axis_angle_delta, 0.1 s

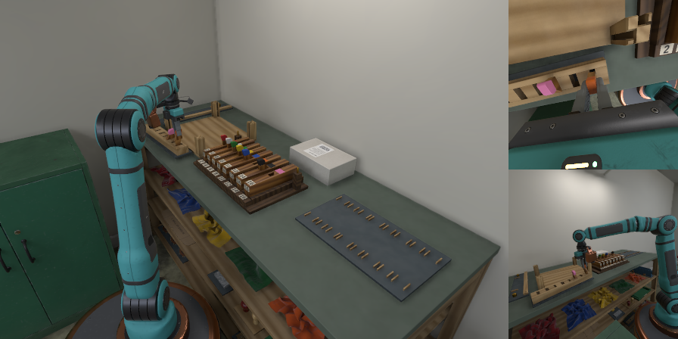R 422 539 972, 3 -9 -100, 11 -99 9, 14. Base. Camera -12 -847 1610, 45 73 -51, 85 -53 -1

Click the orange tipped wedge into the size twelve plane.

position: 0.0 0.1 0.0; rotation: -0.91 0.42 -0.02 0.6; gripper: 0.0
base: 0.0 0.0 0.0
